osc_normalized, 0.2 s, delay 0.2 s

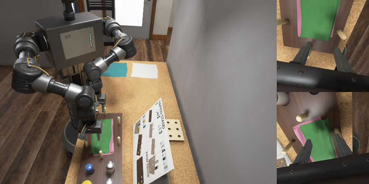R 598 -210 140, 0 0 -100, -63 -78 0, 55. L 439 -84 141, 0 0 -100, -63 -78 0, 57. Base. Camera 1128 -414 934, -55 53 -65, 65 75 6

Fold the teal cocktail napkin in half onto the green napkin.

[-0.101, 0.065, 0.029, 0.001, -0.003, -0.125, -0.08, -0.036, 0.140, 0.033, -0.005, 0.004, -0.124, -0.09, 0.000, 0.000, 0.000]
